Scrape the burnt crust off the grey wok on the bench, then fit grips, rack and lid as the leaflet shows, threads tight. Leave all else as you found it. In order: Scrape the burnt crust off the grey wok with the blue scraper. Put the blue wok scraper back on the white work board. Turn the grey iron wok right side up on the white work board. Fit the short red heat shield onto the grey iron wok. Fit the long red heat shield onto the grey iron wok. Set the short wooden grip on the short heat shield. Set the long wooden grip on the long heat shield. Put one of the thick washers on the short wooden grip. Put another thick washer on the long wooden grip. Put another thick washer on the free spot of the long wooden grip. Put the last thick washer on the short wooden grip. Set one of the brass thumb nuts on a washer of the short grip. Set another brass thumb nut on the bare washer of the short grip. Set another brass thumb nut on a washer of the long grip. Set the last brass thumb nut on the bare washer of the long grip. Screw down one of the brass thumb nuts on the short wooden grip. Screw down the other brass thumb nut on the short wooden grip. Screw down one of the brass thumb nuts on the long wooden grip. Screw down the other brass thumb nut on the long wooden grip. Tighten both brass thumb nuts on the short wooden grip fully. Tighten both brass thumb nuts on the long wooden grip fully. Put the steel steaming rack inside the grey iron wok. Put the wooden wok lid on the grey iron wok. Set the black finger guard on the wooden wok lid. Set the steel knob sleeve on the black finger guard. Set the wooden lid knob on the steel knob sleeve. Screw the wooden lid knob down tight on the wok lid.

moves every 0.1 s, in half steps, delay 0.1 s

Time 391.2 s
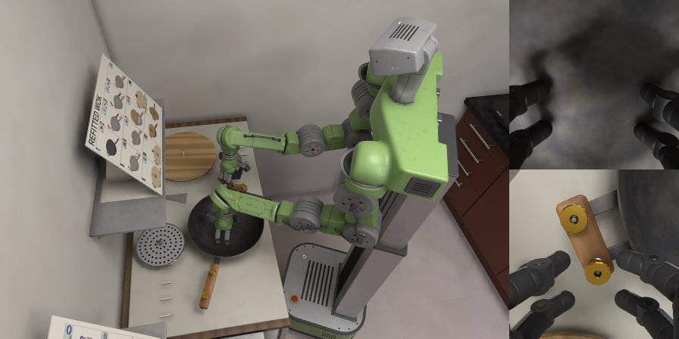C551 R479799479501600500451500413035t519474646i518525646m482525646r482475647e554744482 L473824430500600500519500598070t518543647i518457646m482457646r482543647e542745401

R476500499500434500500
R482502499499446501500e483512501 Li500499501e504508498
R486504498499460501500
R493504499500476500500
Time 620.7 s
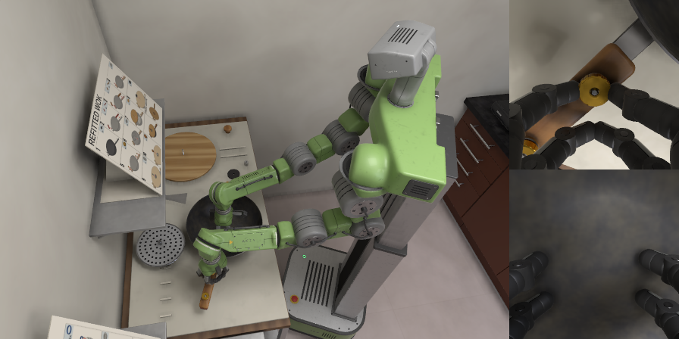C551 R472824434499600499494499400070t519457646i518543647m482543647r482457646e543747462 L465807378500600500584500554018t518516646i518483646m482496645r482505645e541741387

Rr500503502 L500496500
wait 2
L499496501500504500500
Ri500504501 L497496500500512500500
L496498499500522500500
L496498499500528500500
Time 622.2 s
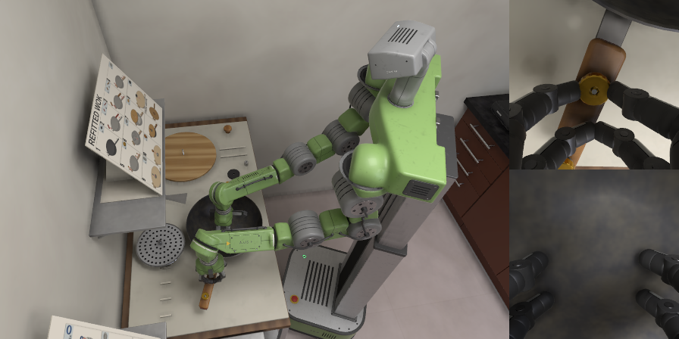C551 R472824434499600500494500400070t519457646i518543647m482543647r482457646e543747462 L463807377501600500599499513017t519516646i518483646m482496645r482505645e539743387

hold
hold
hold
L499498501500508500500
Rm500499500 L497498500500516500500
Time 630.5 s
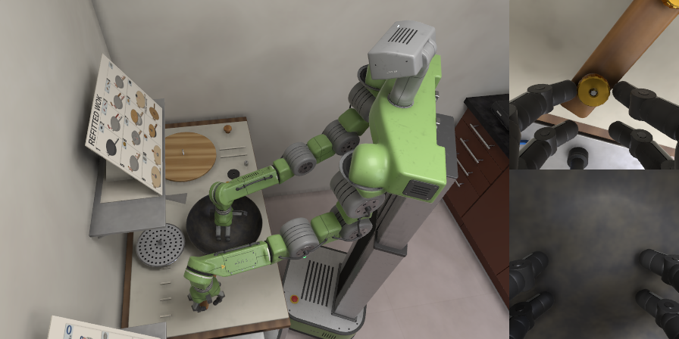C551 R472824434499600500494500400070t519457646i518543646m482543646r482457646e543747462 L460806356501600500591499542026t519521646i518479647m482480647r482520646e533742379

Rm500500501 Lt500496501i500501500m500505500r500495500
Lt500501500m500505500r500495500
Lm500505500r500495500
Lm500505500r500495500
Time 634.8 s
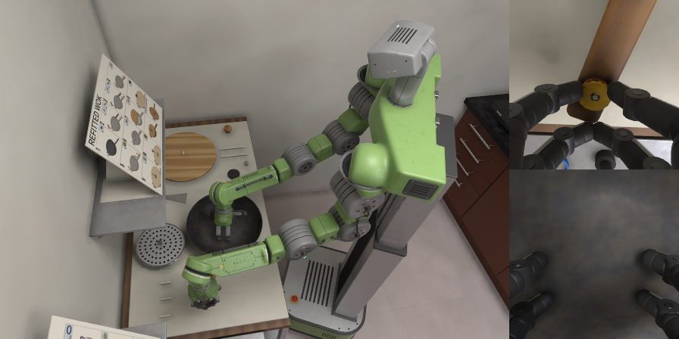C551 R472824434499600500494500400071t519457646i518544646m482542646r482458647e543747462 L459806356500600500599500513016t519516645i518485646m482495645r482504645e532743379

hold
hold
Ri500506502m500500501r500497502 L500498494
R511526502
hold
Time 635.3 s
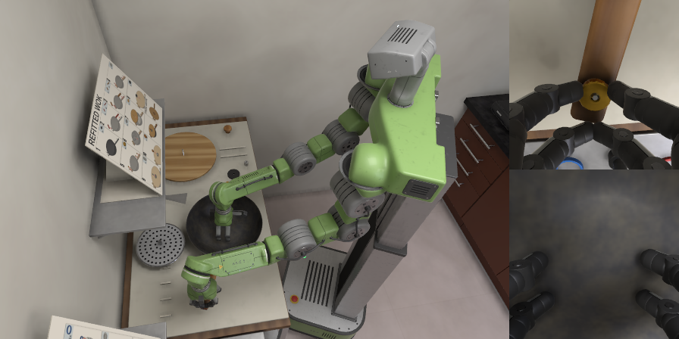C551 R472824434499600500494500400071t519457646i518544647m482543646r482458647e543747462 L458806356500600500600500502016t519517645i518485646m482495645r482504645e531743379

Ri500506501r500496501 L500500500500500500500
hold
hold
Lt499476488i500533482
Rr500496501 Lt499479490i500529485m500528482r500472482
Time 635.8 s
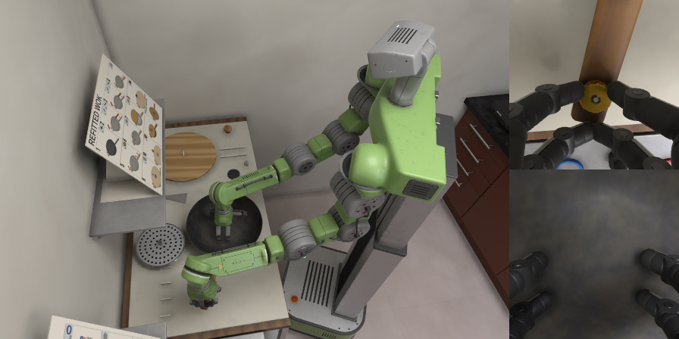C551 R472824434499600499494499400070t519457646i518543647m482543647r482457647e543747462 L458806356500600501600500502016t520517645i518485646m482495645r482505645e531743379

Lt500491497i500513495m500513494r500488494
Lt500501500i500500501m500499500r500501500
Ri500506500 Lt500501500i500499500m500498500r500502500
Lt500501500i500499500m500497500r500502500
Lt500501499i500499499m500497499r500502499
Lt499503500i500496500m500495500r500505500
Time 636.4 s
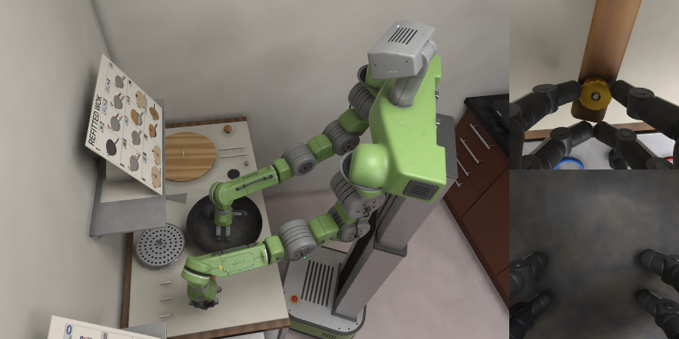C551 R472824434499600500494500400070t519457646i518543647m482543647r482457646e543747462 L458806356500600501600500502021t520520646i518482646m482492645r482507645e531743379

Rm500501500 Lt499509500i500491500m500486501r500515501
Lm500485501r500516501
Lt500504501i500496500r500512501
Lt500499501
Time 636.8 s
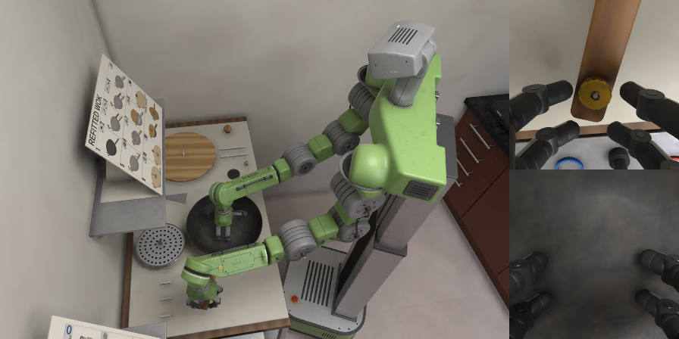C551 R472824434499600500494500400070t519457646i518543646m482542647r482457646e543747462 L458806356500600500600500502037t519528646i518475646m482479646r482521646e531743379

R511520502 L500494500t500497500
R510512504 L500486497
R510492504 L500474497499502499500
R510466504 L503464500
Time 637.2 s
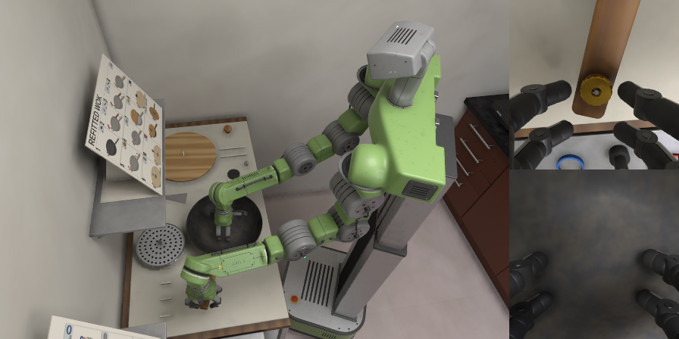C551 R472824434500600500494500400073t519457646i518546647m482543647r482457647e543747462 L458805355501600500600499502035t519525646i518474646m482475646r482525646e531743379

R506432500i500499500 L504464501
R504412501i500496500r500502499 L507474501
R504410501i500495500r500503499 L504486501
R501416501 L501494501
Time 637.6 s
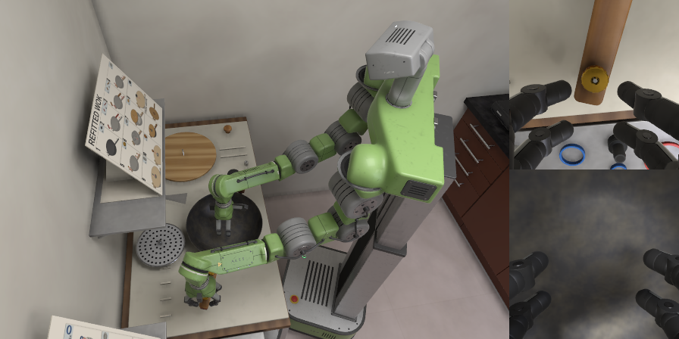C551 R473811434500600500494500400073t519457646i518546647m482543647r482455647e545744463 L458799355501600500600499501035t519525646i518474646m482475646r482525646e531740379

R500434500
R501454501
R501476501
hold
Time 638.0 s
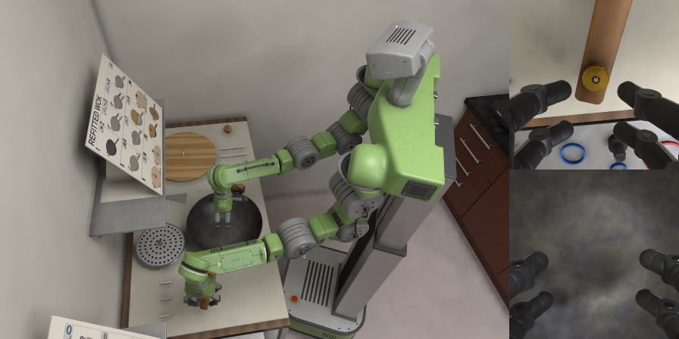C551 R473799434500600500494500400071t519457646i518544647m482543647r482457647e545739463 L458799355501600500600499501035t519525646i518474646m482475646r482525646e531740379

hold
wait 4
L504498501
hold
hold
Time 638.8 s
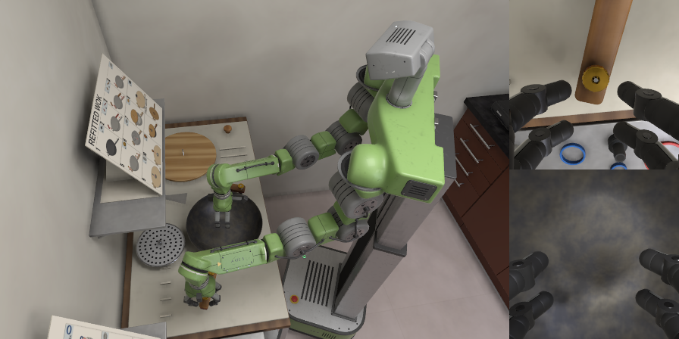C551 R473798434501600500494500400071t519457646i518544647m482543647r482457647e545738463 L458799355501600500600499501035t519525646i518474646m482475646r482525646e531740379

hold
R506498511 L499500510499506504500t500497500i500504500m500503500r500497500
R509496525 L494500521497512506500t500495499i500509498m500508498r500491498
R514496549 L486498541495524509500t500499500i500501500m500501500r500499500
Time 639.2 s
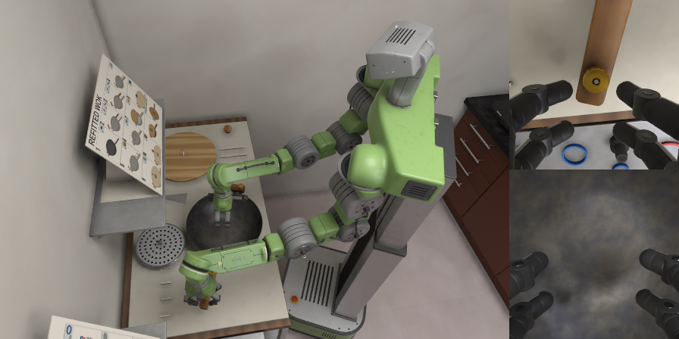C551 R473798436500600500494500400071t519457646i518544647m482543647r482457647e546739464 L457799357499600499600501497029t519523646i518478646m482478646r482522646e532741380

R519494570 L479498560491536513500t500496499i500506498m500506498r500493498
R523492593 L470500579486550517500t500488497i500516495m500516495r500484495
R527490608 L465502590485556519500t500499500i500501500m500501500r500499500
R530492614 L461500595485560522500t500505502i500493503m500493503r500508503
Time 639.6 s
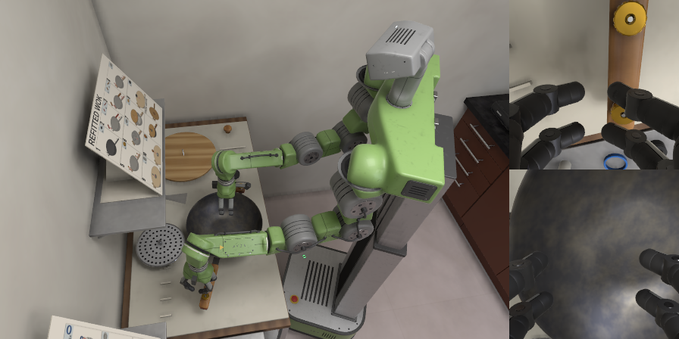C551 R476797451500600499494499400071t519457646i518544647m482543647r482457647e550741470 L451799369489599494595508471011t519515644i518488643m482488643r482511643e534744384

R529492615 L461502595485560522500
R528492614 L459502593485562522500
R529490615 L456502591486560520500r500502500
R529492615 L449506589485558519500
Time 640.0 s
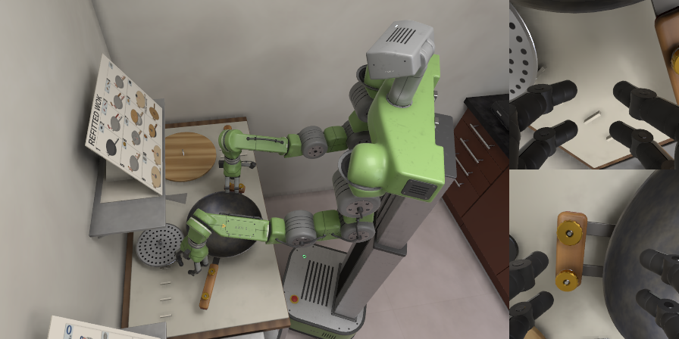C551 R482795477500600499494499400071t519457646i518544647m482543647r482457647e559744482 L441800390470595492568515429028t519522647i518478647m482478647r482522647e536750392

R529490615 L440508584482554519500
R529492615 L427514577479550519500
R528492611 L416518569479546519500
R526492598 L411522562479542516500
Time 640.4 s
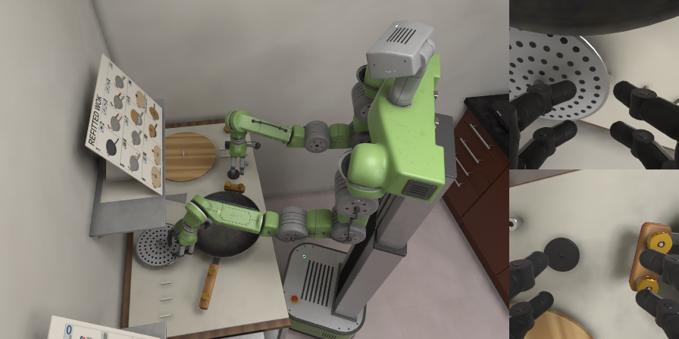C551 R488793501500600499494499400071t519457646i518544647m482543647r482457647e563745490 L425803406456589492537510408028t519522647i518478647m482478647r482522646e529752397

R521494580 L417522554481538515500
R516494556 L436518542485528513500
R511496535 L454514528490520510500
R508496515 L476508513495510506500
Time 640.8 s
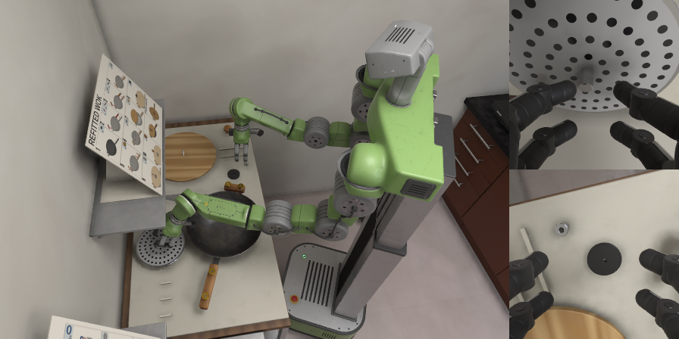C551 R490793513500600499494499400071t519457646i518544647m482543647r482457647e564745493 L412807415448585492517501401028t519522647i518478647m482478647r482522646e521751401

R504498504 L492504503
hold
hold
hold
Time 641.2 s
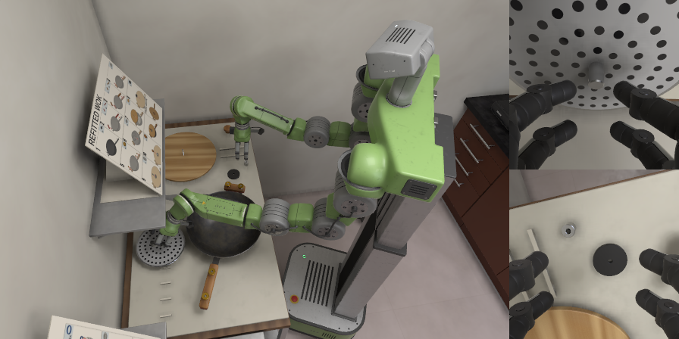C551 R491792514500600500494500400071t519457646i518544647m482543647r482457647e564745494 L409808416446584492514500401028t519522647i518478647m482478647r482522646e518750403

hold
hold
L503498497
hold
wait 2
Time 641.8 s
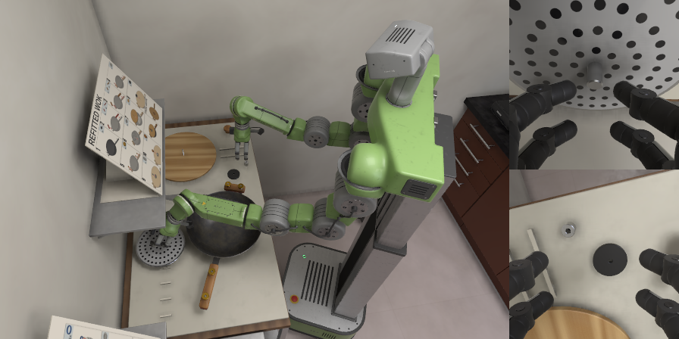C551 R491793514501600500494500400071t519457646i518544647m482543647r482457647e564745494 L409808416446584492514500401028t519522647i518478647m482478647r482522646e518750402

L512494493t500505500i500494500m500494500r500506500
L524490484t500506500
L547482467
L564474453
L577472435
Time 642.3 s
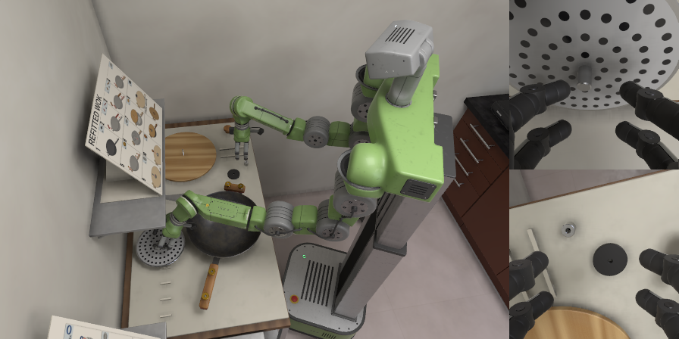C551 R490793514501600500494500400071t519457646i518544647m482543647r482457647e564745494 L414806413446584492514500401039t519528647i518473647m482473647r482527646e523752400

L578472420
L565480405
L547490391
L532498382
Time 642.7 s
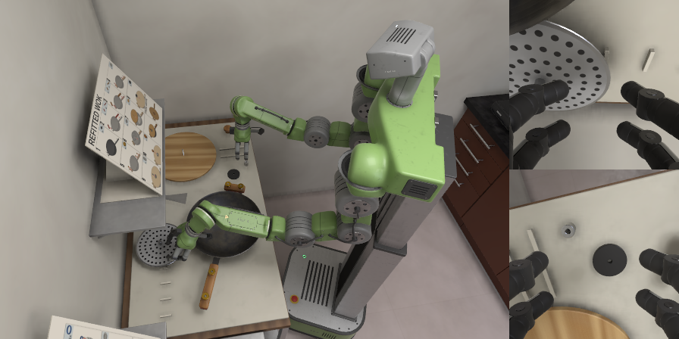C551 R491792514500600500494500400071t519457646i518544647m482543647r482457647e563744494 L430800394446584493514500401040t519528647i518472647m482472647r482528646e541757392

L523502379
L519502386
L517502403
L513500430
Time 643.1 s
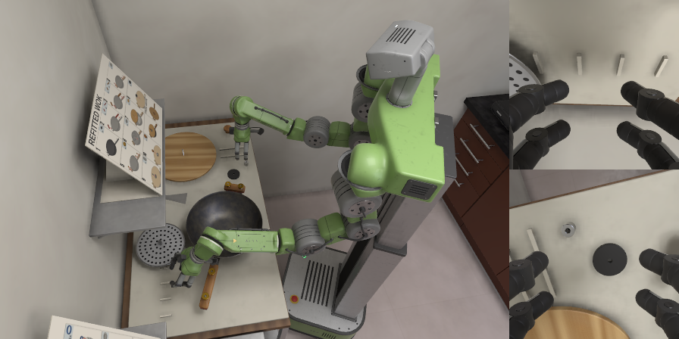C551 R490793514501600500494500400071t519457646i518544647m482543647r482457647e563745494 L434801371446584493514501401040t519528647i518472647m482472647r482528646e544758386

L510500457
L505500480
hold
L501498501
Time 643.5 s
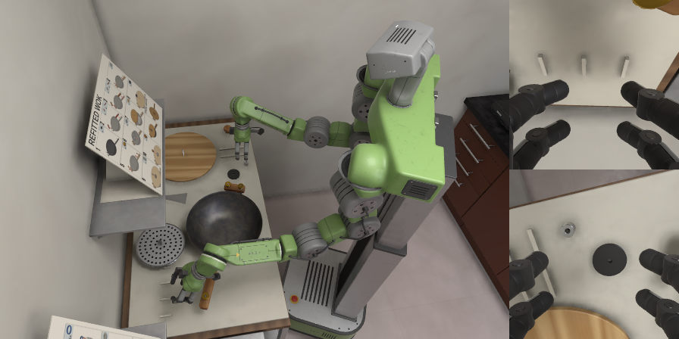C551 R491792514501600500494500400071t519457646i518544647m482543647r482457647e563745494 L436801363446584493514500401040t519528647i518472647m482472647r482528646e544758385

hold
hold
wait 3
L503498503
hold
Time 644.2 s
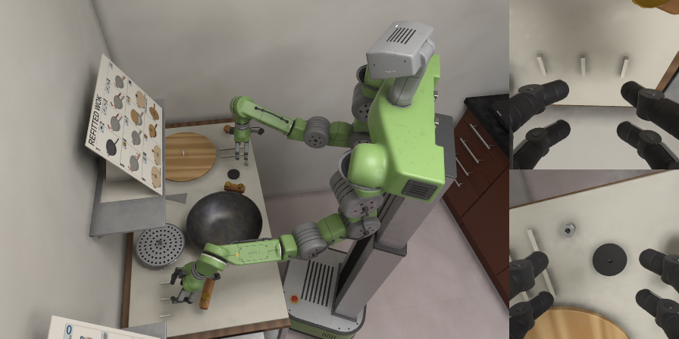C551 R491793514501600500494500400071t519457646i518544647m482543647r482457647e563745494 L436801363446584492514500401040t519528647i518472647m482472647r482528646e544758385

hold
hold
L502496504503496500500t500505500i500494500m500494500r500506500
L500494511507488501500t500511500i500489500m500489500r500511500
L499490524516476504500t500514500i500486500m500486500r500514500
